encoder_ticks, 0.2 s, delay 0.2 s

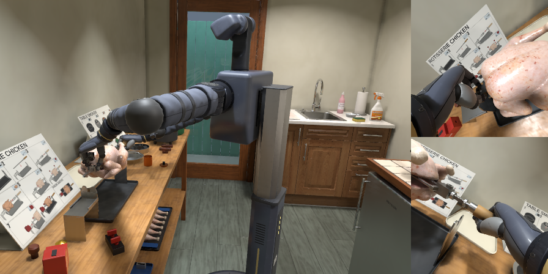R joints 61 16 -91 81 -6 -24 88, 604 129 132, 30 48 -83, 71 47 53, 0, tips 39 75 92, 20 37 70, 6 36 68, -9 33 62, -21 32 59. L joints 96 93 -112 128 42 -61 77, 440 420 199, 4 -3 -100, -90 -44 -3, 7, tips 15 -31 124, 15 -61 125, 7 -45 63, -10 -43 56, -22 -42 51. Torso joints 818. Base. Camera -395 1115 613, 45 -85 -27, -88 -48 4
2745,2233,1010,2974,1981,1778,3053,0,39,75,92,20,37,70,6,36,68,-9,33,62,-21,32,59,3140,3102,776,3503,2527,1350,2924,7,15,-31,124,15,-61,125,7,-45,63,-10,-43,56,-22,-42,51,818,0,0,2048

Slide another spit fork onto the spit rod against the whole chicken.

2725,2244,1041,2978,1982,1814,3090,0,37,86,80,22,39,65,6,39,64,-9,36,58,-19,35,56,3137,3069,772,3513,2509,1337,2966,0,21,-69,106,23,-24,104,7,-44,64,-10,-43,56,-21,-41,51,818,0,0,2048
